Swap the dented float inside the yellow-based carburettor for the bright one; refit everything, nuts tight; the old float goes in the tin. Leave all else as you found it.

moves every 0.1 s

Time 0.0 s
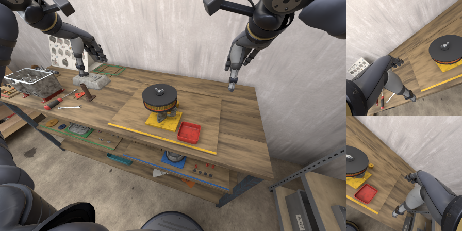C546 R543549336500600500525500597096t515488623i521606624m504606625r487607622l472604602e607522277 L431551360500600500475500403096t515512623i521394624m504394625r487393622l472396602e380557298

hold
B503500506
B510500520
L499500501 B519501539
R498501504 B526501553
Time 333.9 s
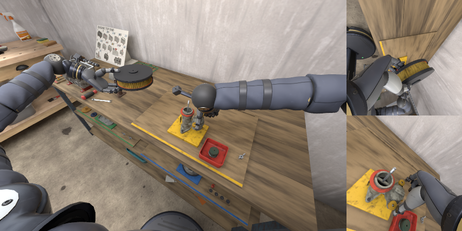C546 R532606345500600499554500584067t513490623i515600626m506543574r490541566l479539559e592536293 L443573377598484509484401498042t515481624i521424625m505424625r487425621l472428610e377565293

R489499508i500504499
R491499510 Lr500503500
R493499513t508503502
R497499515t510507503
R500500514t510512505 Lt499479495
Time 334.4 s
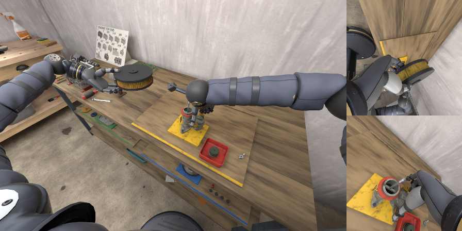C546 R529605350500600499553500585078t514480620i515603625m506543574r490541566l479539559e587538296 L443573377598484509484401498042t515480624i521424625m505424625r487425622l472428610e377565293

R498501510t506515506 Lr500504499
R491501504t501512504
R486499494t498501500
R486498483t496497499e491494502
R493498479t496496499
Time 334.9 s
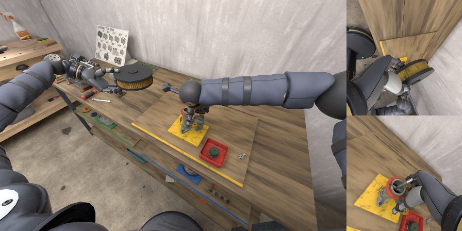C546 R524606348500600500554500584066t516493625i515603625m506543574r490541566l479539559e583538297 L443573377598484509484401498042t515481624i521424625m505424625r487425622l472428610e378565293

R504499482t498497499
R511499487
R511499490
R509500490
R508500487
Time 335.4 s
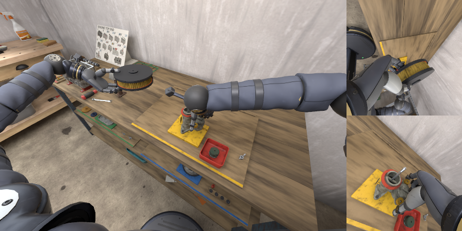C546 R528605342500600500553500585071t515490624i519609623m506543574r490541566l479539559e588536294 L443573377598484510484401498042t515481624i521424625m505424625r487425622l472428610e378565292

R505500484i497494502
R502500484i496490503
R503500487i497487504
R508501493i499486504 Ll501501499
R511501499 Lr501503499
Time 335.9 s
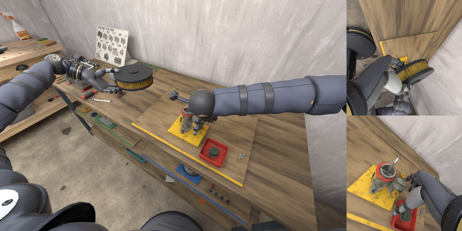C546 R531605338500600500554500584065t515490624i514598625m506543574r490541566l479539559e592536293 L443573377598484509484401498042t515481624i521424625m505424625r487425621l472428609e378565293

R508500500i501502500
Ri501505499 Ll500501500
Lr500503500
hold
hold
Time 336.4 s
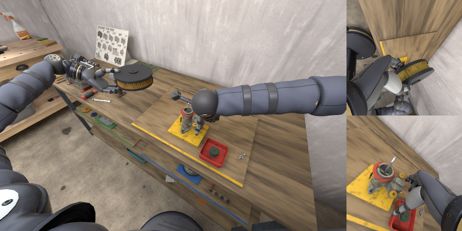C546 R532605338500600500554500584066t515490624i515599626m506543574r490541566l479539559e593536292 L443573377598484509484401498042t515481624i521424625m505424625r488425622l472428609e377565293

hold
hold
hold
hold
hold
hold
hold
hold
Ll500502500
hold
Ll500501500
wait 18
Lm500508498
hold
hold
hold
hold
Lr500504499
hold
R500500501
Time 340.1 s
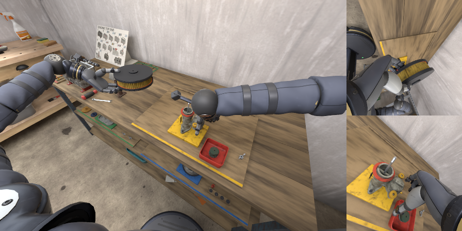C546 R532605338500600500554500584066t515490624i515599626m506543574r490541566l479539559e593536292 L443573377598484509484401498042t515481624i521424625m504424625r487425621l472428609e377565293

R501501509
R501501517e496500502 Lr501503500
R498501519
R494499516
R492499512
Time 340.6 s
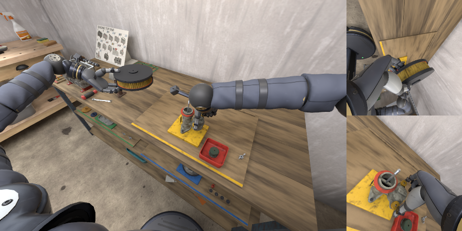C546 R531606346500600499554500584068t511488623i515599626m506543574r490541566l479539559e590537294 L443573377598484509484401498042t515481624i521424625m504424625r488425622l472428609e377565293

R493499510 Lr500504499
R495499512t506505502
R498499514t507508503
R501500513t506511504
R502500510t503513504
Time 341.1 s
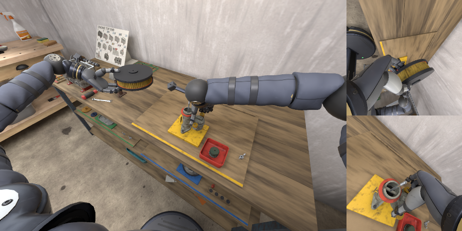C546 R529606351500600500554500584069t518487623i515599626m506543574r490541566l479539559e587538296 L443573377598484509484401498042t515481624i521424625m504424625r488425621l472428609e378565293

R495500505t500510503
R487499498t498502501
R489499489t497497499
R496498482t497495499e502494498
R503498480 Ll499501500
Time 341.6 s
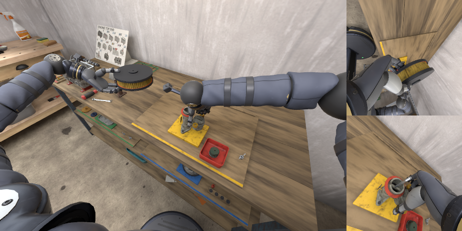C546 R525606349500600500554500584064t515492624i515599626m506543574r490541566l479539559e585537296 L443573377598484509484401498042t515481624i521424625m504424625r488425621l472428609e378565292

R507499482
R508500486t500499500 Ll500501500
R508500488i498503499
R508500487i497501499
R506500485
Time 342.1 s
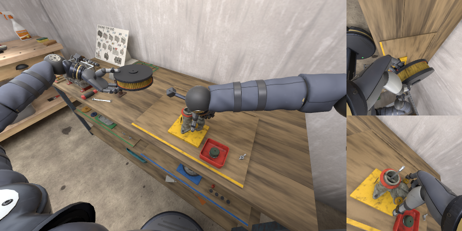C546 R529605342500600501553499585071t515490624i519610622m506543574r490541566l479539559e589536294 L443573377598484510484401499042t515481624i521424625m504424625r488425621l472428609e378565292

R502500484i496494502
R500501486i495491503
R504501491i497490503
R511501499i499492502
R511501510i501499500e506499497
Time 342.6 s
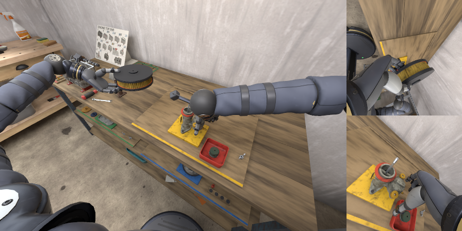C546 R532606339500600500554500584066t515490624i513599625m506543574r490541566l479539559e593536293 L443573377598484509484401498042t515481624i521424625m504424625r488425621l472428609e378565293

R506501517i502503500e497499501
R498500518
R493500516i501502500 Lr500503500
R492499513
R493499510
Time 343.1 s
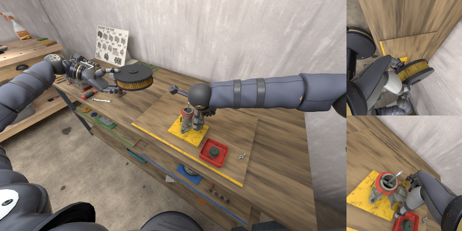C546 R530606347500600499553500585073t510485622i515603625m506543574r490541566l479539559e589537295 L443573377598484509484401498042t515481624i521424625m504424625r487425622l472428609e377565293

R495499511t506505502 Lr500504499
R497500513t507508503
R501500514t507511504
R502500512t505513505
R495500506t501511503
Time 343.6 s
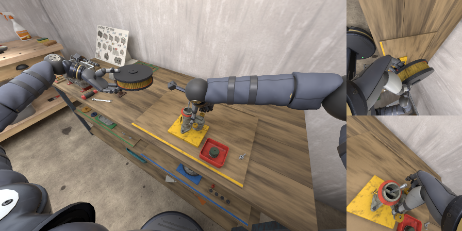C546 R529606352500600500554500584065t518493625i515603625m506543574r490541566l479539559e586538295 L443573377598484510484401498042t515481624i521424625m504424625r487425621l472428609e377565292

R488499498t498502501
R489498488t497497499
R495499482
R503499481e507494496
R507499482
